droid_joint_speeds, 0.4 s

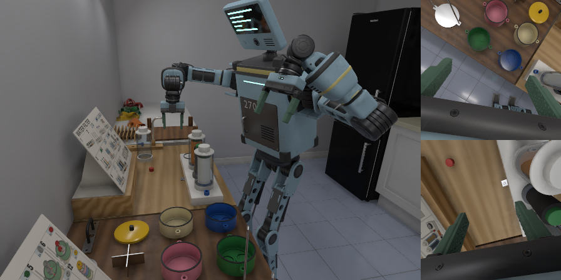R joints 110 41 -98 105 -85 86 0, 457 -191 275, 2 0 -100, -89 45 -2, 70. L joints 79 71 -27 122 -93 110 -138, 395 391 456, 44 -1 -90, 0 -100 1, 110. Torso joints 501. Base. Camera 984 965 654, -51 -79 -33, -84 54 1

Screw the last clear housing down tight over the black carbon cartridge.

[-0.08, 0.46, -0.01, -0.16, -0.09, 0.01, -0.64, 0.36, 0.00, 0.00, 0.00, 0.00, 0.00, 0.00, 0.00, 0.00, 0.000, 0.000, 0.000, 0.000]
